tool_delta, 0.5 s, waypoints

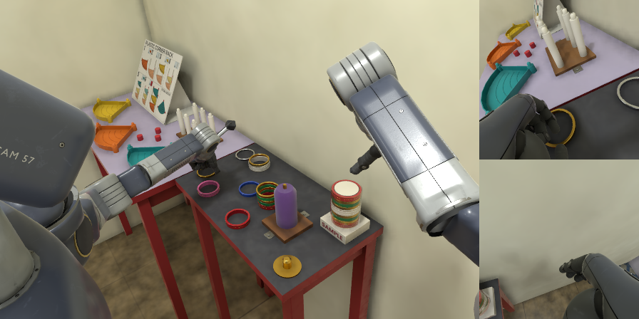R 214 399 508, -15 93 34, 96 21 -16, 96, tips 15 -12 123, 21 106 124, 4 106 125, -13 107 122, -28 104 102. L -172 692 993, 19 97 14, 60 0 -80, 6, tips 17 -32 107, 18 -63 108, 6 -43 74, -10 -40 66, -21 -39 59. Base. Camera 718, -7 55 83, 99 12 0

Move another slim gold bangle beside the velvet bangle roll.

R500500500 L486491522500500500499t500498500i500502500m500500500r500500500l500500500 B500500500
